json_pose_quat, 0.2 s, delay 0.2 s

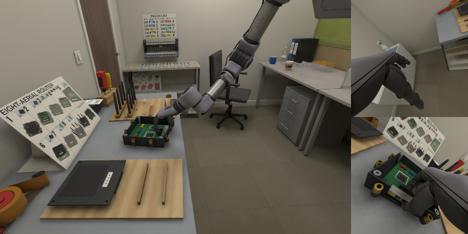R 351 -567 890, 9 -13 -99, 52 -84 16, 36, tips 15 20 124, 23 71 125, 5 72 125, -12 43 55, -28 40 50. L 470 280 1172, 0 0 -100, -97 26 0, 96, tips 15 12 123, 26 -106 124, 5 -106 125, -16 -106 122, -40 -102 103. Base. Camera 869 -5 1366, -65 -60 -47, -66 75 -3
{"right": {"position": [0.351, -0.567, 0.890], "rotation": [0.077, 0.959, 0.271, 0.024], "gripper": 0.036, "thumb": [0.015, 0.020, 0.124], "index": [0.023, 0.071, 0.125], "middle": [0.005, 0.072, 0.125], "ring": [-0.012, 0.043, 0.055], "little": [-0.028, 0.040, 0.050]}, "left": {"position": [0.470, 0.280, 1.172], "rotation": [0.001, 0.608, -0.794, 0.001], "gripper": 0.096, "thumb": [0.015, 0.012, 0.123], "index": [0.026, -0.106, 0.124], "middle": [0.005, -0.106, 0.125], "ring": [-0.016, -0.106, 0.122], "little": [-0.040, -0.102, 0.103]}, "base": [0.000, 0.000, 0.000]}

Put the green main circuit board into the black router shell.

{"right": {"position": [0.351, -0.567, 0.889], "rotation": [0.079, 0.959, 0.270, 0.024], "gripper": 0.040, "thumb": [0.015, 0.017, 0.124], "index": [0.023, 0.074, 0.126], "middle": [0.005, 0.074, 0.125], "little": [-0.027, 0.040, 0.051]}, "left": {"position": [0.470, 0.280, 1.173], "index": [0.026, -0.105, 0.124]}}
